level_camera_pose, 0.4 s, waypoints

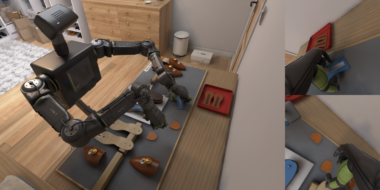R 22 677 502, -22 97 12, 86 25 -45, 37, tips 15 11 113, 15 83 114, 6 44 74, -10 40 66, -21 39 59. L 199 756 716, 2 99 10, -100 1 8, 28, tips 16 -17 107, 17 -77 108, 6 -43 74, -10 -40 66, -21 -39 60. Base. Camera 775, -3 69 72, 100 5 0
R506669376478597512586525455037t500500500i500500500m500500500r500500500l500500500 L550689429502599510400501508028t500500500i500500500m500500500r500500500l500500500 B500500500

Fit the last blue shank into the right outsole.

Rt500501500 L550690429502599510400501508028l500500499
